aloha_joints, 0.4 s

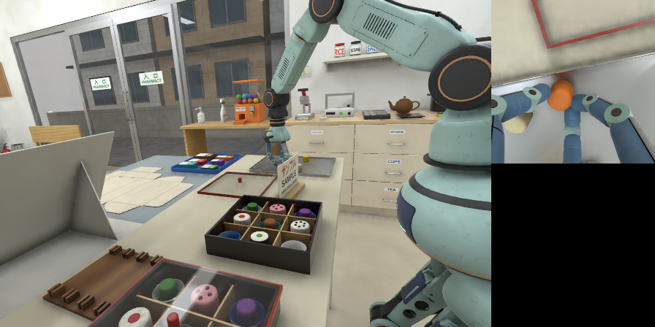R joints 31 44 91 6 40 9, 457 -285 36, -1 1 -100, 71 -70 -1, 16, tips 0 -36 146, 6 2 147, -5 2 147. Torso joints 290. Base. Camera 196 653 320, 38 -88 -27, -92 -38 -7
[0.539, 0.761, 1.589, 0.101, 0.699, 0.161, 0.11, 0.000, -0.036, 0.146, 0.006, 0.002, 0.147, -0.005, 0.002, 0.147, 0.290, 0.000, 0.000, 0.000]

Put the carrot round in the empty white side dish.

[0.545, 0.640, 1.590, 0.090, 0.818, 0.173, 0.10, 0.000, -0.028, 0.144, -0.007, -0.004, 0.139, 0.008, -0.004, 0.139, 0.290, 0.000, 0.000, 0.000]
